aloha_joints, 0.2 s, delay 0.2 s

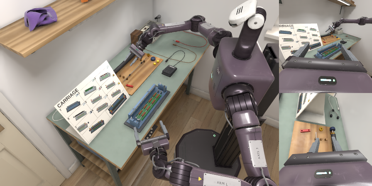R joints 64 70 -69 85 -39 15 -148, 643 -328 136, 60 51 -62, 80 -41 44, 42. L joints -27 64 36 112 -51 51 -129, 443 275 268, 36 -93 -10, -93 -36 1, 110. Torso joints 685. Base. Camera 384 748 1032, 12 -66 -75, -99 -12 -5
[-0.472, 1.110, 0.632, 1.947, -0.884, 0.883, -2.260, 1.00, 1.121, 1.223, -1.205, 1.484, -0.677, 0.268, -2.579, 0.38, 0.685, 0.000, 0.000, 0.000]

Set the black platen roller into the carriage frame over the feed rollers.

[-0.473, 1.109, 0.634, 1.948, -0.885, 0.884, -2.261, 1.00, 1.209, 1.118, -1.243, 1.130, -0.704, 0.391, -2.826, 0.38, 0.685, 0.000, 0.000, 0.000]
